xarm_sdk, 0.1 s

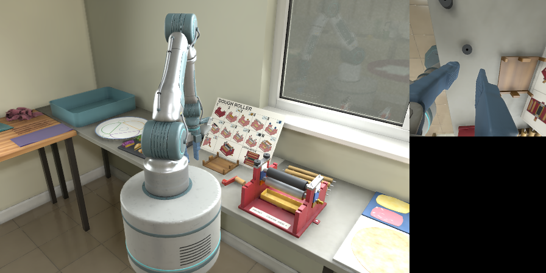R 327 -284 92, 0 -6 -100, 2 -100 6, 38. Base. Camera -828 380 838, 77 -48 -43, -53 -85 0
arm.set_servo_cartesian([327.5, -284.1, 91.6, 176.6, 0.3, 1.1])
arm.set_gripper_position(357)
base.move(0.0, 0.0, 0.0)

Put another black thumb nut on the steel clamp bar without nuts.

arm.set_servo_cartesian([353.4, -269.4, 65.0, 176.2, 0.1, 5.6])
